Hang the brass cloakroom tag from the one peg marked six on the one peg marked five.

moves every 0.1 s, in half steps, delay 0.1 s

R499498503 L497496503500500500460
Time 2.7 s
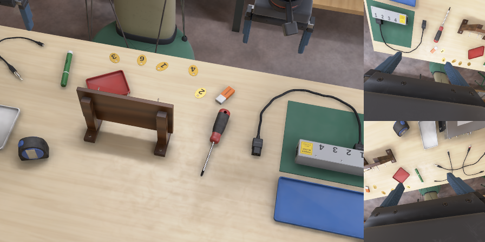C559 R402722448500600500403500524110e312686535 L554714426500600500403500524110e612671539

L485504506496500502460
L464516513490500502460
L442528517484500502460
L424536521480500504477
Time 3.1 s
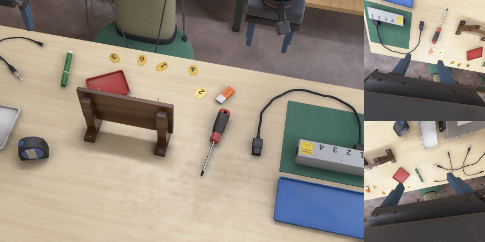C559 R403722448500600500403500524110e312686535 L549717427499600496403500524057e613671540

L414542522479500507500
L411546521477500507500
L411548520476500505500
L413546519476498505500
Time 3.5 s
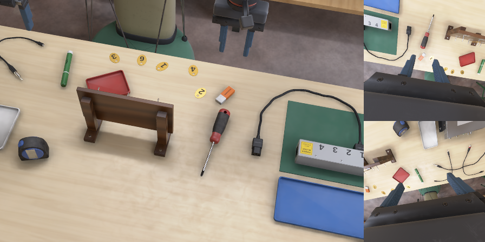C559 R402722448500600500403500524110e312686535 L532727431495598480403500523044e614672541

L411546520477500507500
L411546520477500507500
L414546516476500505500
L414546512476500505500
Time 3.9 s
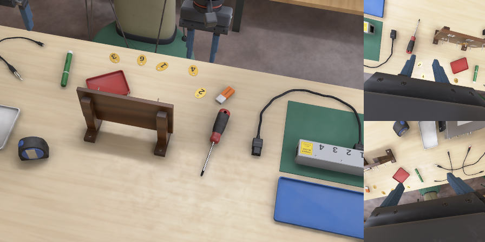C559 R403722448500600500403500524110e312686535 L513737434492593464403501523044e611670540

L413548510477500507500
L412548508477500507500
L414550505476500505500e436472444
L414552501476500505500e435486432
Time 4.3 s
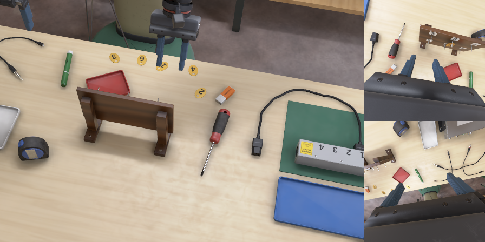C559 R402722448500600500403500524110e312686535 L497746436489586450402500522044e602663535

L415554494477500507500e449518413
L419554486477500507500e448530405
L433548480481500506500e452536410
L448536478484500504500e467548421
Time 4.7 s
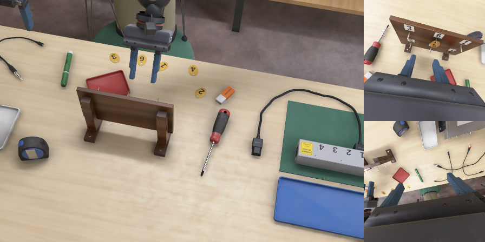C559 R403722448500600500403500524110e312686535 L478760434486575436402500522044e591664520

R498496505 L469520483488500503500e486550441
L488508492
L497498499
hold
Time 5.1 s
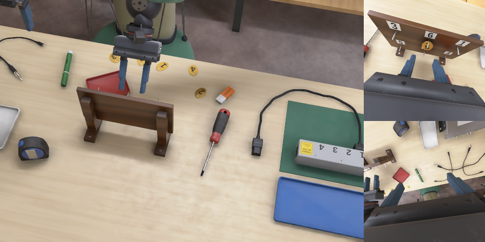C559 R403722448500600500403500524110e312686535 L473764431485571431402500522044e588671510

hold
hold
hold
L499494503
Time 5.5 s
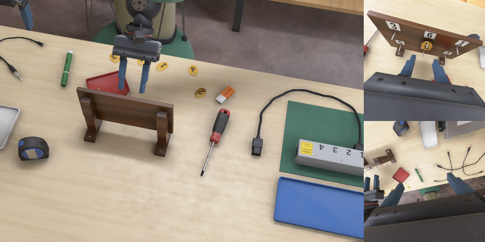C559 R402722448500600500403500524110e312686535 L473764431484571431402500522044e588671510

hold
hold
hold
hold
L495498483
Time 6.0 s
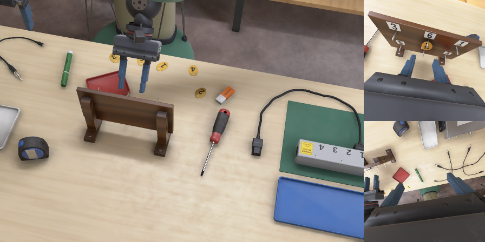C559 R403722449500600500403500524110e312686535 L473764431484571431402500522044e588671510

L492498464e488526466
L490498459e496542458
L493496466498500501479e493534468
L494496481e487514479
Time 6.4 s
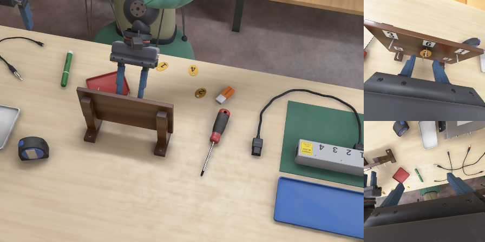C559 R402722448500600500403500524110e312686535 L472764424485571431402500522044e588675506

L496494495e488506486
L496494502
hold
hold
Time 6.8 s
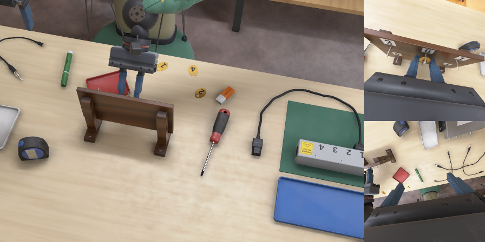C559 R402722449500600500403500524110e312686535 L471764422484570431402500522027e588676505

hold
hold
hold
hold
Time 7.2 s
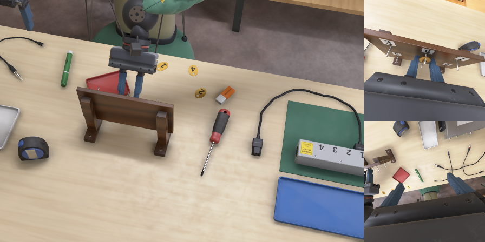C559 R403722448500600500403500524110e312686535 L471764421484570431402500522027e588676505

hold
L498496505
L498494505
hold
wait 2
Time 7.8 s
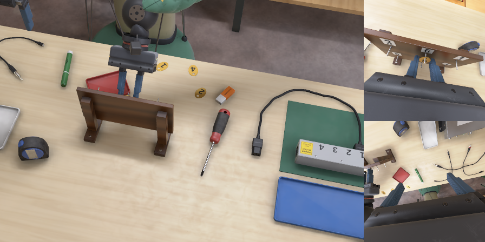C559 R403722448500600500403500524110e312686535 L471763422484570431402500522027e588676505

L500498506
L501498513
L502494521
L505492528
L514496533
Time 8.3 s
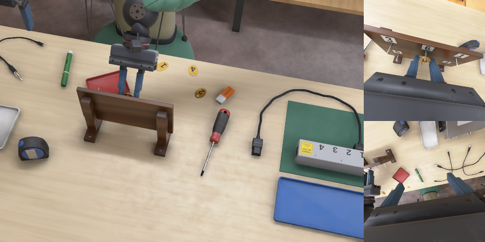C559 R403722448500600500403500524110e312686535 L471764423484570431402500522027e588676506

L522504532
L532516519
L540526507
L546534496
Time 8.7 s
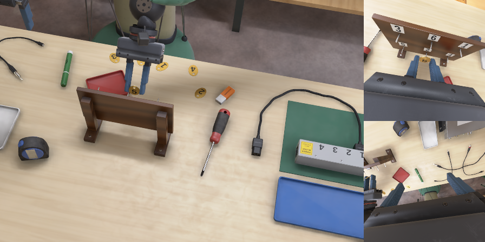C559 R403722449500600500403500524110e312686535 L476765429484570431402500522027e594678509

L548536491
L545536488
L540534488
L529524486
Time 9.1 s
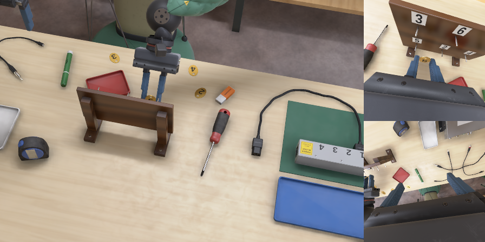C559 R403722448500600500403500524110e312686535 L486773427484570431402500522027e602685511

L518516486
L507508486
L500504489e491508482
L498498494e489506485
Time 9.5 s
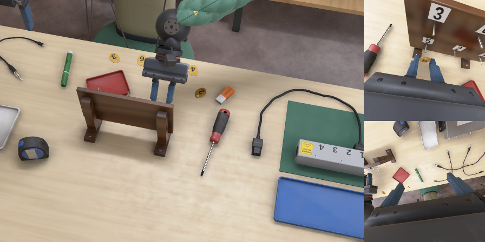C559 R402722448500600500403500524110e312686535 L491778424484570431402500522027e605689512

Le491504489
hold
hold
L497498499
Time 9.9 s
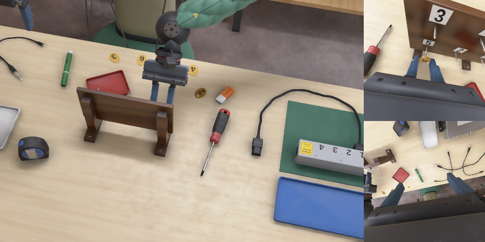C559 R403722448500600500403500524110e312686535 L491778423484570431402500522027e605690511

L496498495
L496498491
L497500486
L496500484
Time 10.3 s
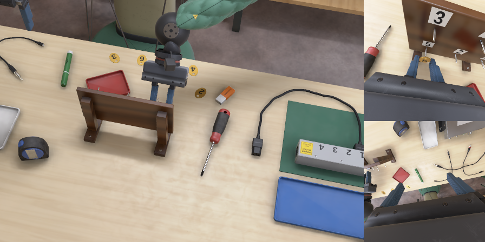C559 R402722448500600500403500524110e312686535 L490778421484570431402500522027e604689510

L494500485
L496500491
L498500496
hold
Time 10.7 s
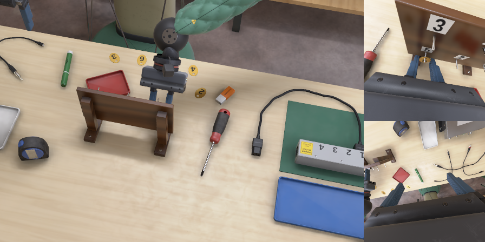C559 R403722448500600500403500524110e312686535 L489779418484570431402500522027e602689508

hold
hold
L498496501500500500517
hold
L499496503
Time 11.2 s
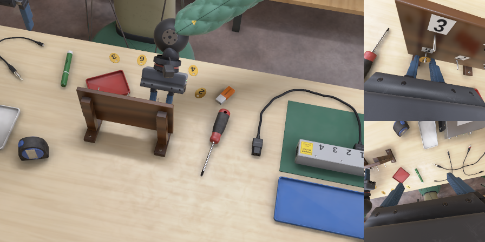C559 R403722448500600500403500524110e312686535 L489779417484570431402500522035e602689508

hold
L500496511
L504496524
L508488544
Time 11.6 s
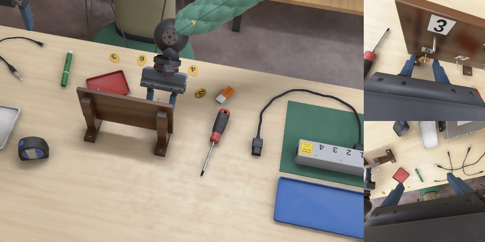C559 R402722448500600500403500524110e312686535 L489779418484570431402500522044e602689508

L513478568
L515466578
L516454576
L510458554
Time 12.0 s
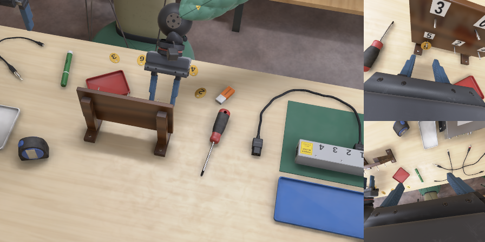C559 R403722448500600500403500524110e312686535 L492775430484570431402500522044e609690516

L504476526
hold
hold
hold
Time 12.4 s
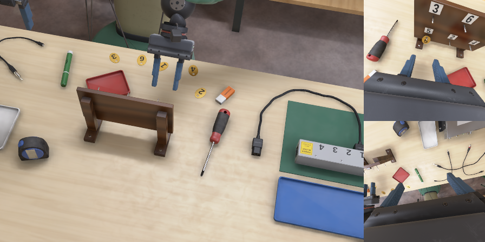C559 R402722449500600500403500524110e312686535 L494770437484570431402500522044e612689521

hold
hold
L500494504
hold
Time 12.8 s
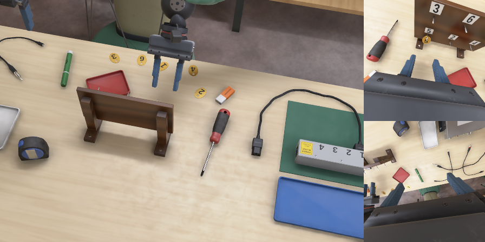C559 R403722448500600500403500524110e312686535 L494770437484570431402500522044e612689521

hold
hold
hold
hold
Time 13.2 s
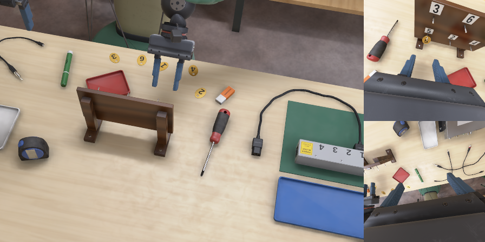C559 R402722448500600500403500524110e312686535 L494770437484570431402500522044e613689521

hold
hold
hold
hold
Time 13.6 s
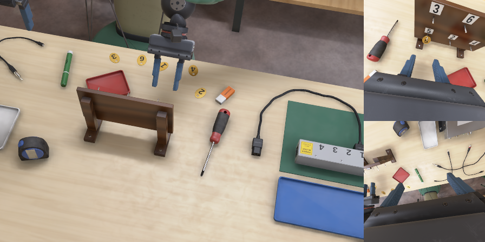C559 R403722448500600500403500524110e312686535 L494770437484570431402500522044e613689521

done
